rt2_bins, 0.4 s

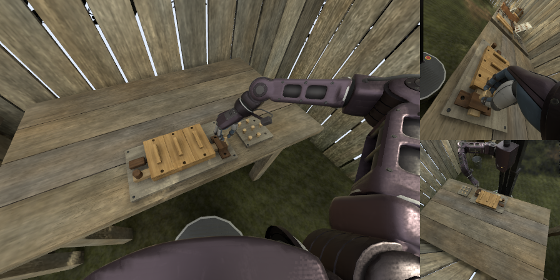R 429 -85 120, 1 -1 -100, -12 99 -1, 12, tips 13 27 104, 20 51 105, 5 51 105, -8 34 52, -18 34 47. Base. Camera 123 -7 535, 58 -4 -82, -7 -100 0

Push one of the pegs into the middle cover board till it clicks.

0 101 199 128 126 128 154 255 128 128 128 128 128 128 128 128 128 128 128 128 128 128 128 128 128 128
